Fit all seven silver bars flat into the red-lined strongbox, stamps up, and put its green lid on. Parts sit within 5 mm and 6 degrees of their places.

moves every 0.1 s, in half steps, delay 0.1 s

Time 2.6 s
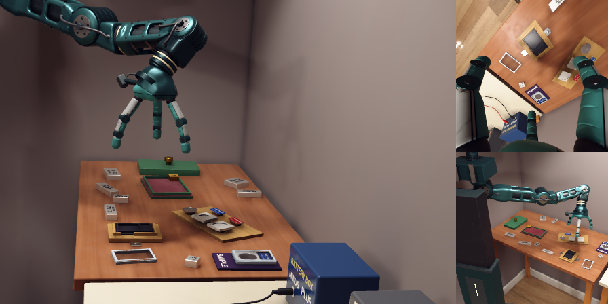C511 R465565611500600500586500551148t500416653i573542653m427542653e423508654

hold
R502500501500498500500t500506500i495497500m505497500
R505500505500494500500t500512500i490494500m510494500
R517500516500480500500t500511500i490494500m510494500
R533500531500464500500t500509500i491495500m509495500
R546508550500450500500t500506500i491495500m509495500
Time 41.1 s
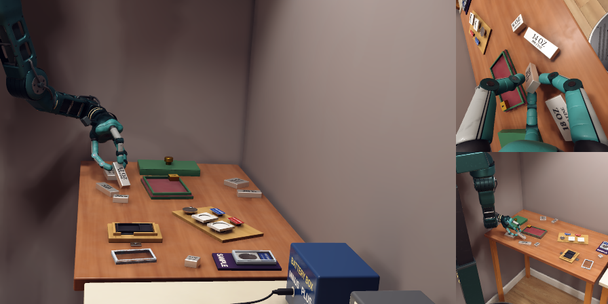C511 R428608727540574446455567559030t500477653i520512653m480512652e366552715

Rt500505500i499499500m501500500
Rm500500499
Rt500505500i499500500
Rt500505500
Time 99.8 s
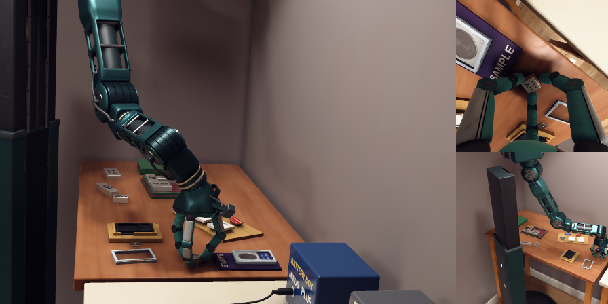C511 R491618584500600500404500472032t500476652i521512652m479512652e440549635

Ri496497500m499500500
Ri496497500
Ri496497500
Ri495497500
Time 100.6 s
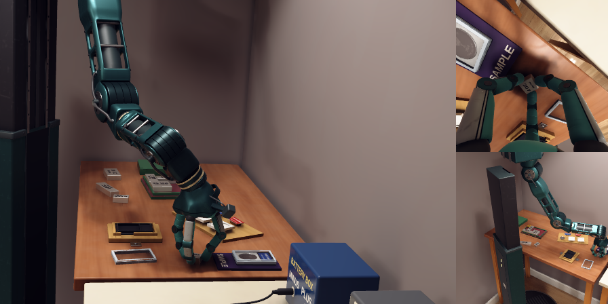C511 R491618584500600500404500472024t500475652i512507651m481511652e440549635

Rt500506498i495497497m507496497
Rt500507498i493496497m509495496
Rt500507497i493496496
Rt500507497m510494495
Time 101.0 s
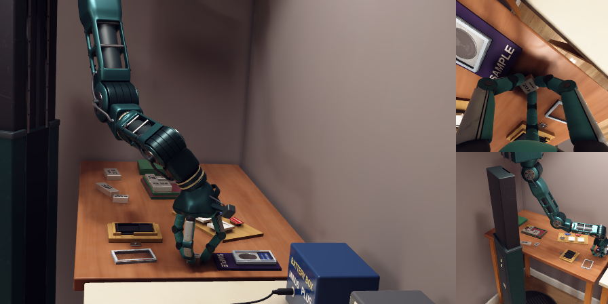C511 R491618584500600500404500472023t500476652i512507651m481511652e440549635

Rt500508497
R500494500
R500486500m510494495
R499472504i493496496
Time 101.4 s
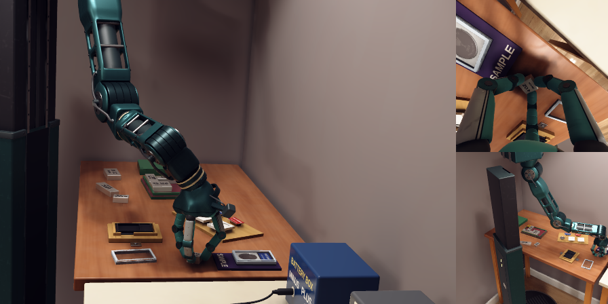C511 R491618584500600500404500472022t500476652i511506650m481511651e440549635

R499458511500496500500t500509497m511494495
R495450528500484500500t500510496i492495496m512493494
R490448550500472500500t500511496i491494495m513492494
R484460583500462500500
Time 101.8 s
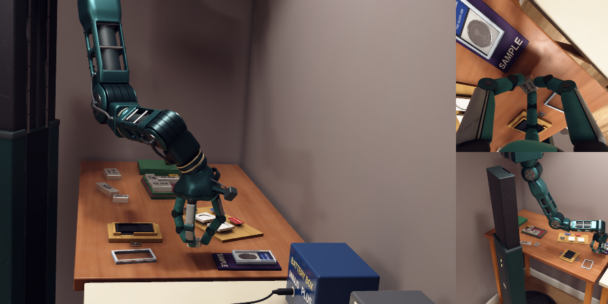C511 R491609588500600500406500465022t500476652i511506650m482511651e439550637

R480472606500454500500
R476484624498448499500i492495495
R475492628498446499500
R474498631498446499500
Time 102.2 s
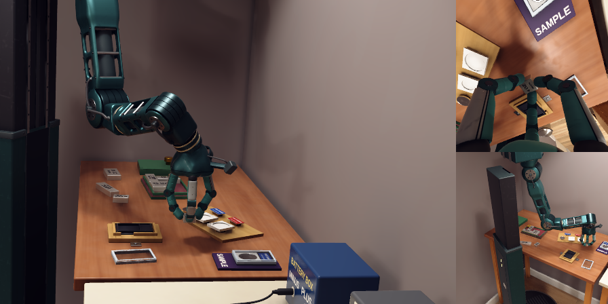C511 R486604611501600498423500436022t500476652i511506650m482511652e433556650

R476498630499448496500
R476498630499448496500
R475498628499448496500
R474500631499446496500
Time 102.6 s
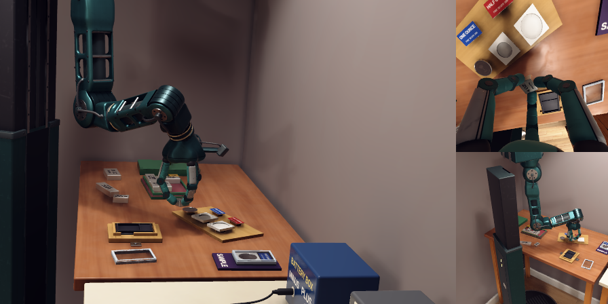C511 R481603637505600497452499412021t500476652i511506650m482511652e423559665

R474500631501446496500t500511495i493495496m513492493
R476500630502446500500
R478502630503448503500
R478502630503448505500
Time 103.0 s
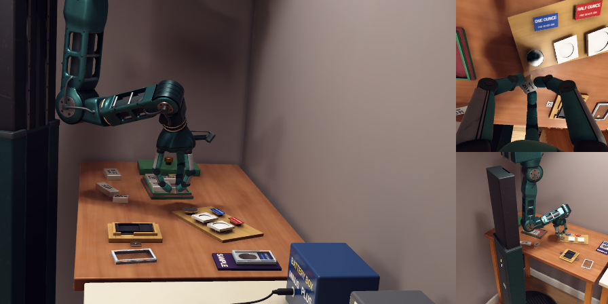C511 R475603665507600498489499401021t500477652i511506650m482511651e410558673

R478504630503448505500
R478504630501448506500
R478504632501446506500
R478502632501446506500i494495497m513492493
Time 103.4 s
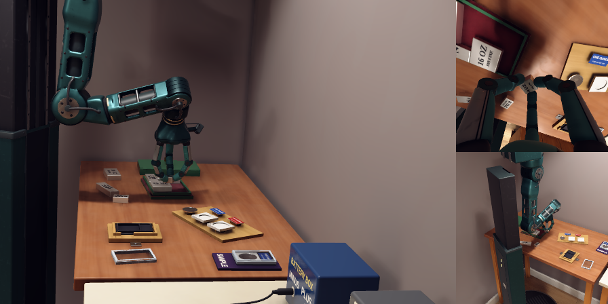C511 R470604691503600500527499404021t500477652i511506650m482511651e407558668

R479504629501448504500
R480510617501452504500
R483516595501456504500
R490524565502468501500
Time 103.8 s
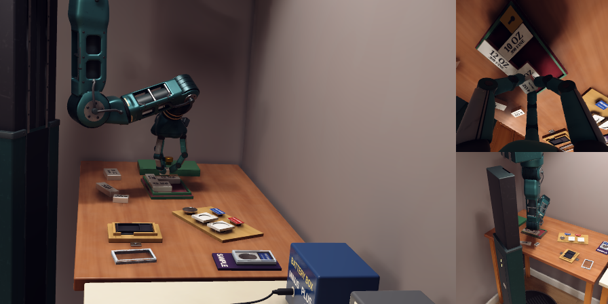C511 R465605716500600499560499420021t500477652i511506651m482511651e418559668

R495528538502480501500
R498522517
R500512506
hold
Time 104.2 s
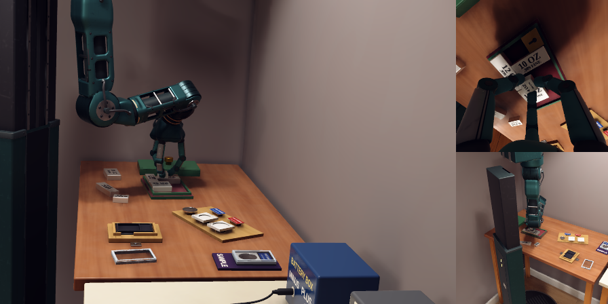C511 R463610723500600500569500428021t500477652i511506651m482511651e423559671

hold
Ri494495496m513491493
Ri494495497m513491493
Ri494495497m513491493
Ri494495497m513491493
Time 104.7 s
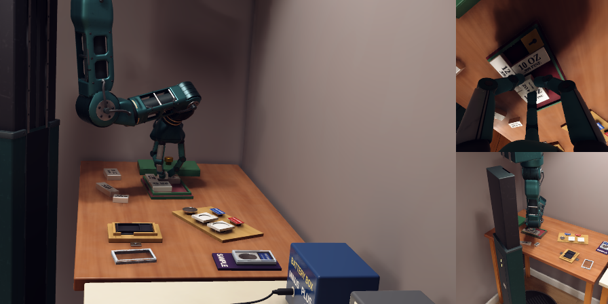C511 R463611723500600500569500428021t500477652i511506651m482510651e423559671

Ri494495496m513491493
Rt500512495i494495496m512491493
Ri494495496m512491493
Ri494495497m513491493
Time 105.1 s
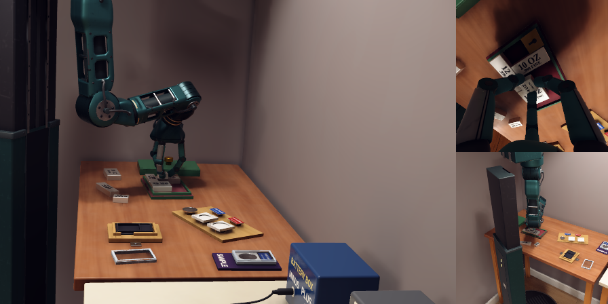C511 R463611723500600500569500428021t500477652i511506651m482511651e423559671

Ri495495497m513491493
R502500500i495495497m513491493
R502502501500498500500i494495497m512491493
R502504501i494495497m512491493
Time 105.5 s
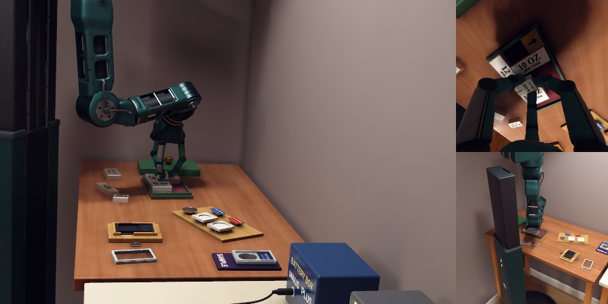C511 R464611723500600500569500428021t500477652i511506651m482510651e423559671

R502504501i494495497m512491493
R502502501i495495497m512491493
Ri495495497m512491493
R500500500i495495497m512491493
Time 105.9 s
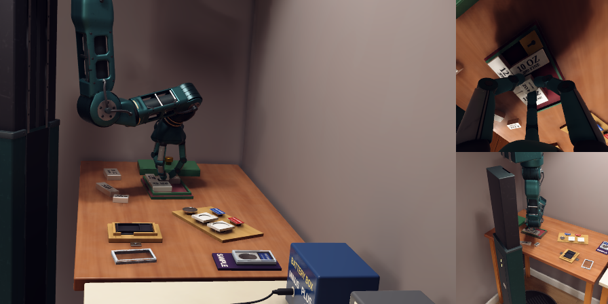C511 R464612724500600500570500428021t500477652i511506651m482511651e424559672

Ri495495496m512491493
Ri495495496m512491493
R498502499i495495497m512491493
R498504499498498500500i495495497m512491493
R498504499i495495497m512491493
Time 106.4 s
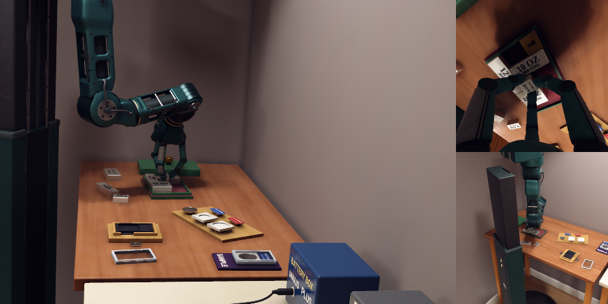C511 R464612724500600500570500428021t500477652i511506651m482511651e423559672

R498502500i495495497m512491493
R498504499i495495497m512491493
R498504499i495495497m512491493
Ri495495497m512491493
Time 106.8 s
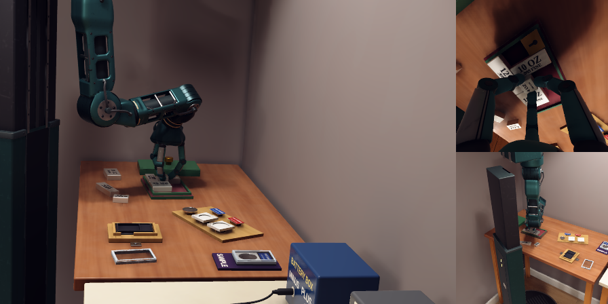C511 R464613723500600499570500429022t500477652i511506651m482510651e423559672

Ri495495497m512491493
R500502500i495495497m512491493
Ri495495497m512491493
Rt500509496i496496498m509493495
R500502500500500500500t500503499i499499500m503497499
Rt500499500i501500500m499500500
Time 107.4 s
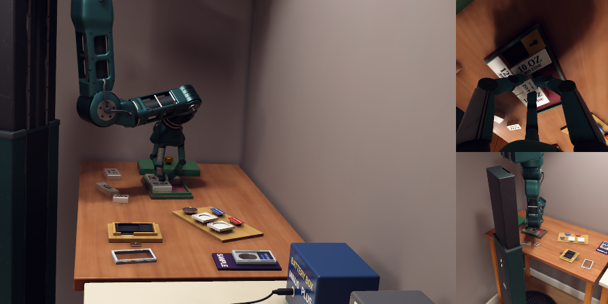C511 R463613723499600499570500429022t500477651i511506651m481511651e423559672

Rt500498500i501501500
Rt500498500i502501500m498501500
Rt500498500i502501500m498501500
hold
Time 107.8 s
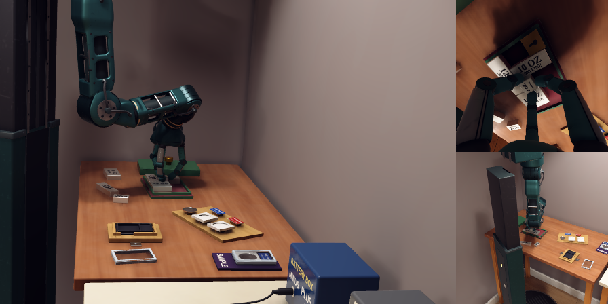C511 R464613723499600500570500429025t500475651i513507651m480511651e423559672

Rt500498500m498501500
hold
Rt500497501
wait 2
R500498500
R500494500
R500486500m501500501
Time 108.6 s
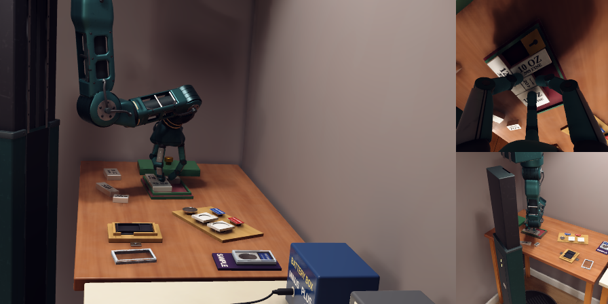C511 R463613723499600499570500429029t500473652i514508651m479512651e423559672

R500478500t500501500i506503500m500500501
R500474500t500502500i508505501
R500474500m499501500
R500482500
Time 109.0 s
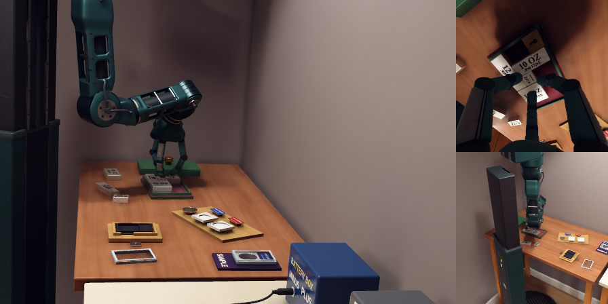C511 R463609723500600499570500429032t500473652i518510651m478512652e423559672

R500488500
R500494500i501501500
hold
hold
